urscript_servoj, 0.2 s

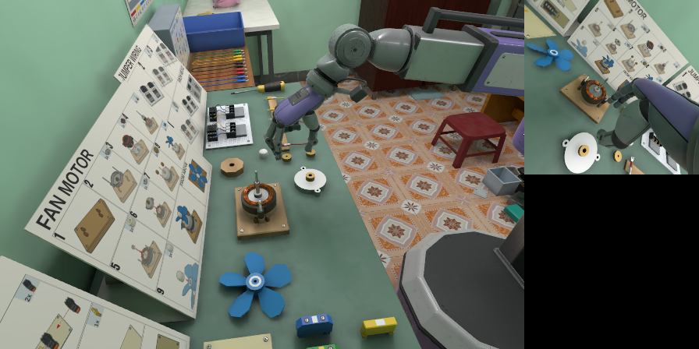R joints 5 100 98 9 -63 -14, 728 -19 131, 1 0 -100, 99 13 1, 54, tips 15 13 122, 24 82 123, 6 82 123, -9 31 77, -18 32 68. Torso joints 532. Base. Camera 816 528 538, -2 -76 -65, -99 9 -7
servoj([0.0870, 1.7424, 0.098, 0.1496, -1.1036, -0.2427])
rq_move(107)
set_thumb([0.015, 0.013, 0.122])
set_index([0.024, 0.082, 0.123])
set_middle([0.006, 0.082, 0.123])
set_ring([-0.009, 0.031, 0.077])
set_little([-0.018, 0.032, 0.068])
set_torso([0.532])
set_base([0.000, 0.000, 0.0000])

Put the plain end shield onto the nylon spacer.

servoj([0.1362, 1.6921, 0.067, 0.2153, -1.0816, -0.3588])
rq_move(53)
set_thumb([0.015, 0.001, 0.122])
set_index([0.024, 0.093, 0.122])
set_middle([0.006, 0.094, 0.123])
set_little([-0.018, 0.033, 0.070])
set_base([0.000, 0.000, -0.0001])
